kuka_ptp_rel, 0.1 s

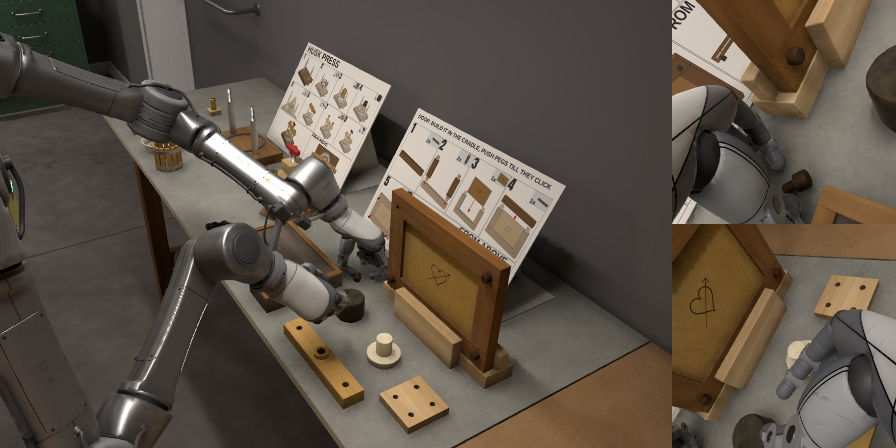R joints 3 26 -30 129 -7 -83 136, 558 -217 132, 65 54 -54, 33 -83 -44, 13, tips 15 30 134, 16 72 135, 7 47 80, -11 44 71. L joints 61 17 -82 68 44 -38 38, 712 -73 4, 0 0 -100, -75 67 0, 13, tips 16 -30 122, 18 -72 123, 6 -47 80, -11 -43 71. Torso joints 831. Base. Camera 132 -954 791, 43 73 -53, 86 -51 0

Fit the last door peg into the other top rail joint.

R: GRIP(13.6)
L: PTP_REL {A1 0.27, A2 0.62, A3 -0.44, A4 0.33, A5 2.22, A6 1.53, A7 -2.72}
L: GRIP(13.4)
